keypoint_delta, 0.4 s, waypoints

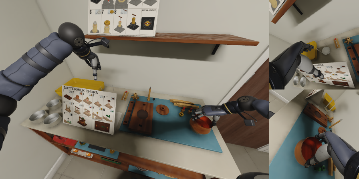R 436 515 316, 0 100 0, -93 0 37, 96, tips 15 -10 124, 21 104 125, 4 103 126, -13 98 122, -28 98 105. L -210 243 454, 0 100 0, 15 0 -99, 96, tips 15 12 123, 21 -106 124, 4 -106 125, -13 -107 122, -28 -104 102. Base. Camera 648, 0 63 78, 100 0 0

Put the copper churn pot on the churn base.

R361481541484500493518501508t501531504i499483504m501490501r500495501l500500500 L499500500500500500500500500
